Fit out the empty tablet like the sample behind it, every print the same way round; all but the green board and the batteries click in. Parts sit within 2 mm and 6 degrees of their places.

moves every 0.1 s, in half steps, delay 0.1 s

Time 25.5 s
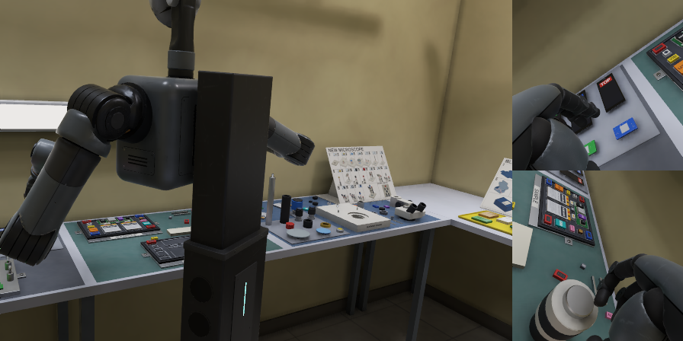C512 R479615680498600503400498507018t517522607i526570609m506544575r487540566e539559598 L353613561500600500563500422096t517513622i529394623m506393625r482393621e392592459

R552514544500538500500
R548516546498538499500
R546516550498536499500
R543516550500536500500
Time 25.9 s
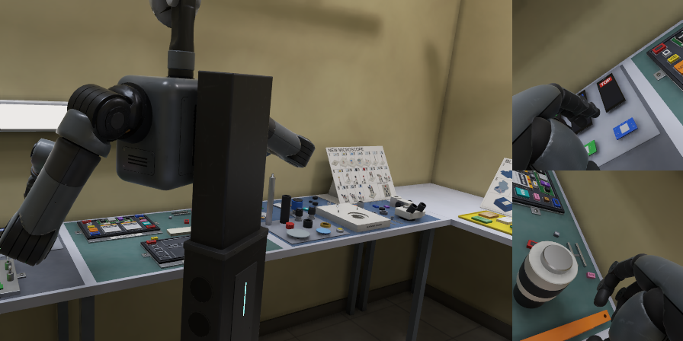C512 R490618690499600502406498535018t517522607i526570609m506544575r487540566e537560599 L353613561500600500563500422096t517513622i529394623m506393625r482393621e392592459

R542520552501536498500e492500514
R542522552499538497500
R541522554500538500500
R539526555500536500500
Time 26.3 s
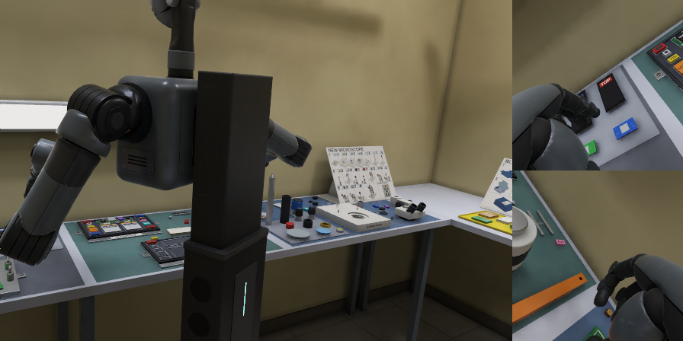C512 R499623701500600501420499559018t517522607i526570609m506544575r487540566e535561603 L353613561500600500563500422096t517513622i529394623m506393625r482393621e392592459

R539532555500538500500
R540536557500538500500
R540540553500536500500
R535542548501532498500
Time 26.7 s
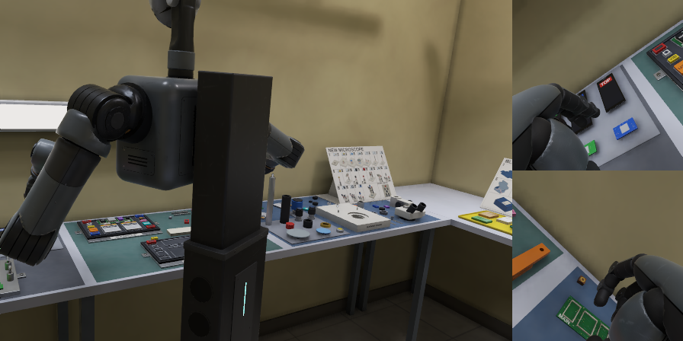C512 R508630713499600500439499579018t517522607i526570609m506544575r487540566e528563610 L353613561500600500563500422096t517513622i529394623m506393625r482393621e392592459

R531542539501526498500
R523536528501520498500
R515524515501512498500
R506510506
